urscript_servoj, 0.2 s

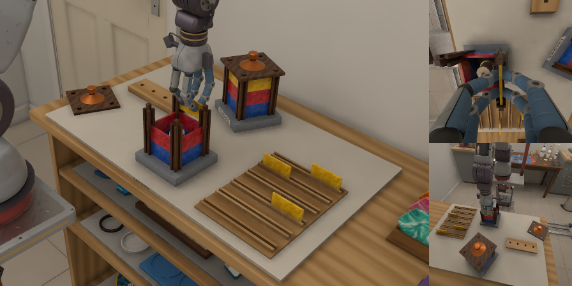R joints 2 30 115 0 35 -2, 701 -14 1021, -1 0 -100, 100 -1 -1, 0, tips 19 -7 146, 18 9 146, -18 9 146, -18 -7 146. Torso joints 534. Camera -44 -733 1624, 62 54 -57, 68 -73 5
servoj([0.0300, 0.5302, 2.0081, 0.0055, 0.6100, -0.0291])
rq_move(255)
set_thumb([0.019, -0.007, 0.146])
set_index([0.018, 0.009, 0.146])
set_middle([-0.018, 0.009, 0.146])
set_ring([-0.018, -0.007, 0.146])
set_torso([0.534])

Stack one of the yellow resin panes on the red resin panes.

servoj([0.0300, 0.5479, 2.0129, 0.0056, 0.5850, -0.0290])
set_thumb([0.019, 0.004, 0.141])
set_index([0.018, -0.007, 0.138])
set_middle([-0.018, -0.008, 0.138])
set_ring([-0.018, 0.008, 0.138])
